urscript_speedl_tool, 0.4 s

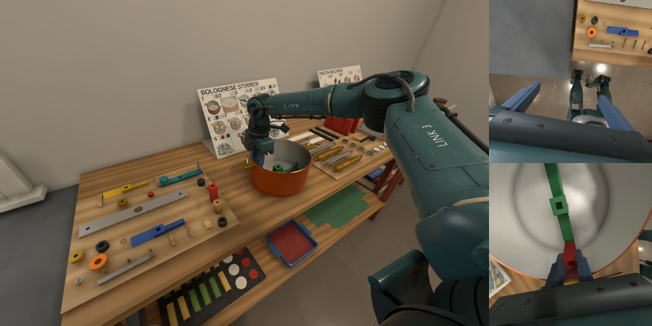R 46 392 523, 0 100 -1, 43 -1 -90, 21. L -333 167 50, 0 100 0, 91 0 41, 110. Base. Head -24 36. Camera 477, 0 59 81, 100 0 0

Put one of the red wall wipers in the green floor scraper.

speedl(in_tool([0.000, 0.000, 0.020, 0.00, 0.00, 0.00]), a=5) # right
rq_move(228) # right
speedl(in_tool([0.000, 0.000, 0.000, 0.00, 0.00, 0.00]), a=5) # left
rq_move(0) # left
set_base([0.000, 0.000, 0.000])
set_head([0.00, 0.00])
